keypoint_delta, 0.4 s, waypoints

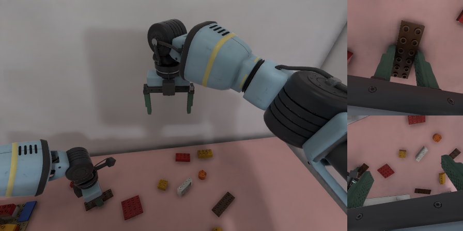R -14 319 419, 0 100 0, 100 0 3, 110. L -270 619 286, 0 100 0, 55 0 -84, 31. Base. Camera 632, 0 63 77, 100 0 0

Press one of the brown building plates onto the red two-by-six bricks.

R500501498499499502499499502 L500496499483500528517500476 B500500500
